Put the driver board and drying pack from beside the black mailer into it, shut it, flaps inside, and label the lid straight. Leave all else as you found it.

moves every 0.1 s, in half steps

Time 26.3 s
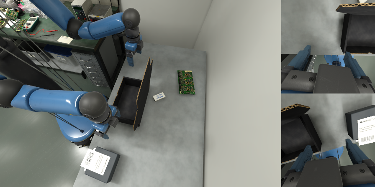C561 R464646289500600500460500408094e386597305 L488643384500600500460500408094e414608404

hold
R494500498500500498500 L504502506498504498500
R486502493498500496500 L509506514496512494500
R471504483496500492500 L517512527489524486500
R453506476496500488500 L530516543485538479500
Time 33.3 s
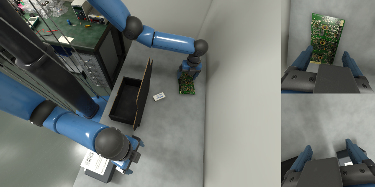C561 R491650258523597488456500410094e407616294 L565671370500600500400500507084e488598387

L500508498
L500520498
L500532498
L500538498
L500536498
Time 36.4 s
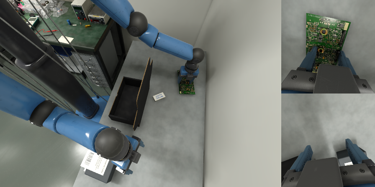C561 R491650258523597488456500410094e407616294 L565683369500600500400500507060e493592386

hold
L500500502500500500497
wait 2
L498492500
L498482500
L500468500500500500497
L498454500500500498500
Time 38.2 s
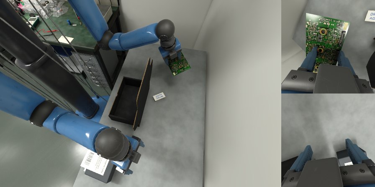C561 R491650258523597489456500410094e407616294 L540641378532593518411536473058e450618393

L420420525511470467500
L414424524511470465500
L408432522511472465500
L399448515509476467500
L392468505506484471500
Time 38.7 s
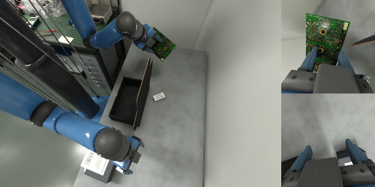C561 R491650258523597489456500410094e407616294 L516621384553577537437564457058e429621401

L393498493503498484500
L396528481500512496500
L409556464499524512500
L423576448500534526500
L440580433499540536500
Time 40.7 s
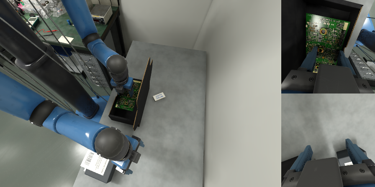C561 R491650258523597488456500410094e407616294 L475657335500600500403500524058e431621398

L500522500
L498546500
L498568500500502500500
L498574498
L498570498
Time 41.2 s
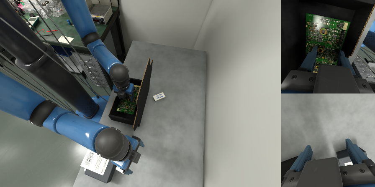C561 R491650258523597488456500410094e407616294 L475671335500600500403500524058e430621400

L500556500
L500542500
L500524500
L498510500
L500504500
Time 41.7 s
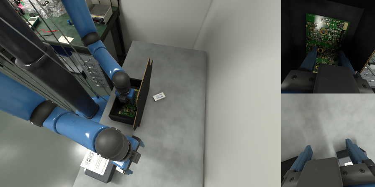C561 R491650258523597488456500410094e407616294 L475682335501600500403501524058e429621400

hold
hold
hold
L500502502500500502509
hold
hold
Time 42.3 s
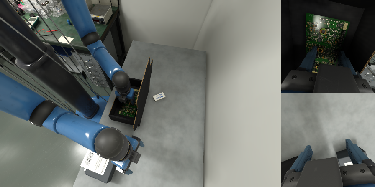C561 R491650258523597489456500410094e407616294 L475682335501600500403501524060e429621401

hold
hold
hold
L500490500
L502474500
L504452500
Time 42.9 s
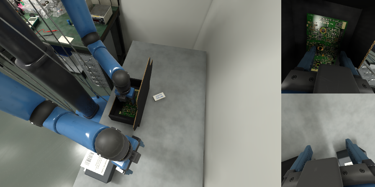C561 R491650258523597489456500410094e407616294 L475678335500600500403500524067e429621400

L504432504500500498500
L510420521495502488500
L518420545488506477500
L528428566481510464500
L539434581478512452500
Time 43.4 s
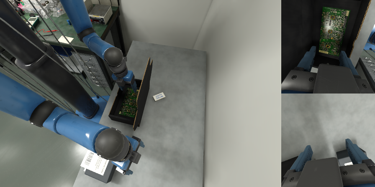C561 R491650257523597489456500410094e407616294 L481657345521597488407524528067e422620410

L547426584479512444500
L551418580481512441500
L559414575487510443500
L569414572493506444500
L581430573502502454500
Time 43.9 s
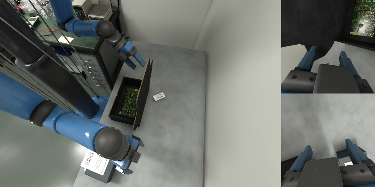C561 R491650258523597488456500410094e407616294 L497635367563572473434569530067e395611424

L591454572513502469500
L594492560526512496500
L590526544532522521500
L578544521527530536500
L560548501520536542500
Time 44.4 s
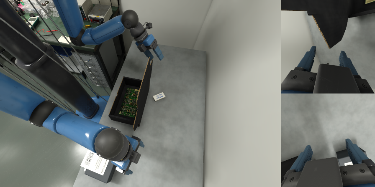C561 R491650257523597489456500410094e407616294 L518637378554581478437557553067e413620404

L545550484512536547500
L536552473506534550500
L531552463504532552500
L530552453502530552500
L530548447500528548500
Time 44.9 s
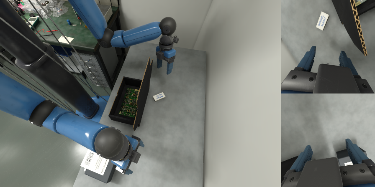C561 R491650258523597488456500410094e407616294 L530653368498597474441520579067e452618397

L528544447498526544500
L524538450497522538500
L516530454499518532500
L512526455498516528500
L508526455498516524500
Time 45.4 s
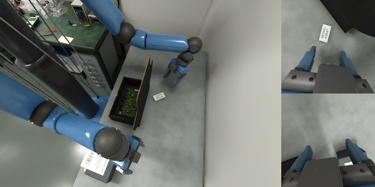C561 R491650258523597488456500410094e407616294 L536662355461589477454503589067e479605389

L494534456498514522500
L483540461498510518500
L480534478499506510500
L485522491
L490512499
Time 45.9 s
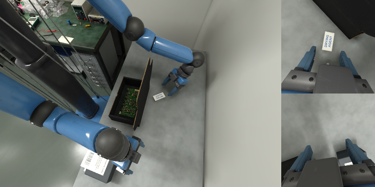C561 R491650257523597489456500410094e407616294 L532671347450584479461500592067e490595383

hold
hold
hold
L496510496
L487520493
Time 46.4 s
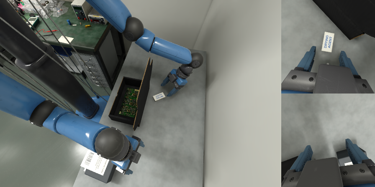C561 R491650258523597489456500410094e407616294 L531672347450584479460500592067e489596382

L477534490
L471542488500502500500
L475540488
L481532490
L487520493
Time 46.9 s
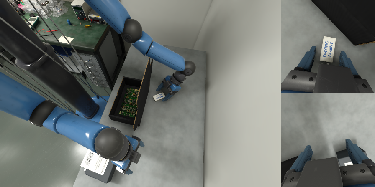C561 R491650258523597488456500410094e407616294 L525682344449584479461499592067e487596381

L492512497
hold
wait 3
L500500500500500500497
hold
hold
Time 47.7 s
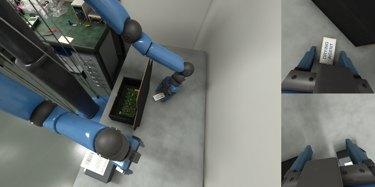C561 R491650258523597489456500410094e407616294 L524683344450584479461500592064e487597380

hold
L500500500500500500497
hold
L500498500500500500497
hold
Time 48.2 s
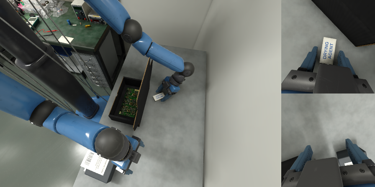C561 R491650258523597489456500410094e407616294 L524683344450584479461500592058e487597380

L500500500500500500497
hold
L500500500500500498497
hold
L498498502500500500497
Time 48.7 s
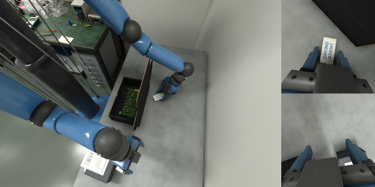C561 R491650258523597489456500410094e407616294 L524683344450584479461500592049e487597380

hold
L500500500500500500497
hold
L500500500500500500497
hold
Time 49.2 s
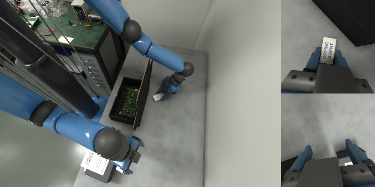C561 R491650258523597489456500410094e407616294 L524683344450584479461500592043e487597380

L498498500500500500497
hold
L500500500500500500497
hold
L500500500500500500497
hold
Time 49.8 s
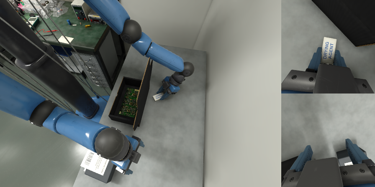C561 R491650258523597488456500410094e407616294 L524683344450584479461500592036e487597380

hold
hold
L500492500
L500484500
L498470500
L502460504500498500500
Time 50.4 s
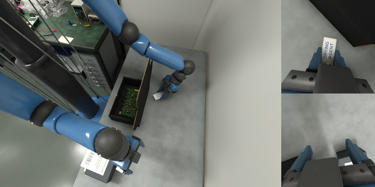C561 R491650258523597489456500410094e407616294 L524679344450584479461500592035e484600381

L520464520502488502500
L541476539504476502500
L563484557508464501500
L578488571510456501500
L579488575510454501500
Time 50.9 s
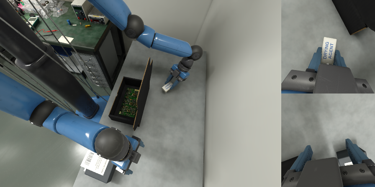C561 R491650258523597489456500410094e407616294 L537673356456585471439495579035e489597388

L570488570510458499500
L550492550508470499500
L531494531506482499500
L515496515504492498500
hold
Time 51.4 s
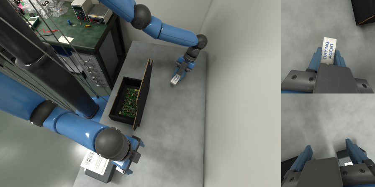C561 R491650258523597488456500410094e407616294 L550671368464587467421491560035e497590395

hold
L498500500500500500500
hold
B499500500
B493497503
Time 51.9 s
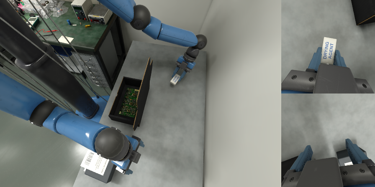C561 R491650258523597488456500410094e407616294 L550672368464587467421491560035e497590395

B483491508
B470485513
B460480517
B452476520
B449473522
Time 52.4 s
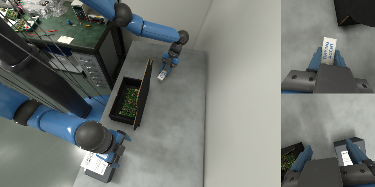C561 R475650264523597490462500408094e391616295 L526672378466587465417491555035e476590400

B449474522
L502500498 B453476520
B460479518
B469484514
B479490510
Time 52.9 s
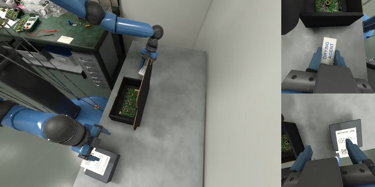C561 R455650269525597492468500405094e369616294 L499671386469587462414491550035e445591406

B491496504
hold
hold
hold
hold
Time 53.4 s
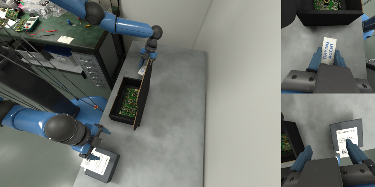C561 R456650270524597492469500405094e367616294 L499672387469587462413490549035e442591406

hold
hold
L498498500
hold
hold
